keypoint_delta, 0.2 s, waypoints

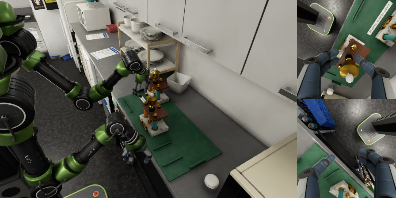R -55 713 458, 0 100 0, -99 0 10, 59, tips 0 -38 146, 12 38 147, -12 38 147. L -39 605 826, -1 100 -2, 63 2 78, 38, tips 0 28 145, 12 -27 147, -12 -27 147. Base. Camera 1856, 0 62 78, 100 1 0

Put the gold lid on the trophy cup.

R500500500495501501504501500t500501500m500500500 L398535541494500501506501503t500500500i500500500m500500500 B500500500
